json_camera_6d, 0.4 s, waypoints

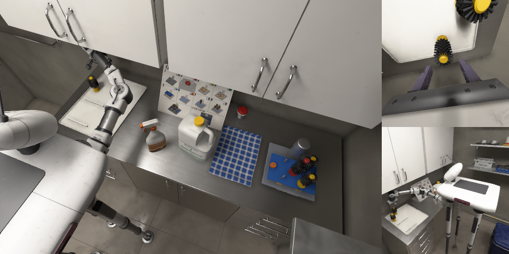R -521 -372 1366, 9 26 96, -93 -32 17, 66. Base. Camera 1124, 3 -53 -85
{"arm": {"position": [-0.521, -0.372, 1.366], "rotation": [-0.351, 0.911, -0.216, -0.932, -0.319, 0.172], "gripper": 0.066}, "base": [0.000, 0.000, 0.000]}

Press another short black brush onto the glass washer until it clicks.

{"arm": {"position": [-0.519, -0.377, 1.375], "rotation": [-0.342, 0.908, -0.243, -0.937, -0.308, 0.164], "gripper": 0.066}, "base": [0.000, 0.000, 0.000]}
